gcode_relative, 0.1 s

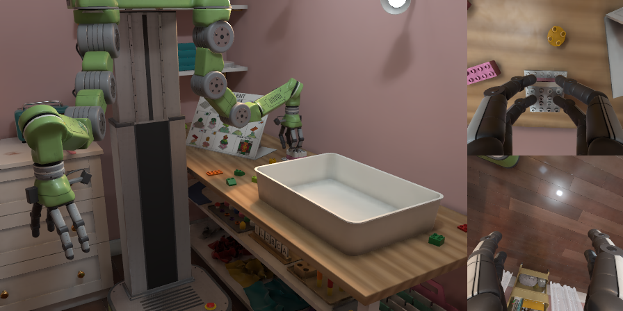R 587 -436 158, 0 0 -100, 94 35 0, 126, tips 18 -74 147, 18 74 147, -18 74 147, -18 -74 147. L 29 586 71, 0 0 -100, -100 -3 0, 27, tips 19 22 146, 18 -21 146, -18 -21 146, -18 21 146. Base. Camera 1541 -514 627, -84 45 -30, 48 88 -1

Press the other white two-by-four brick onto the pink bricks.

T2 G91 G1 X0.0 Y0.0 Z0.0 A0.0 B0.0 C0.0 S28.3
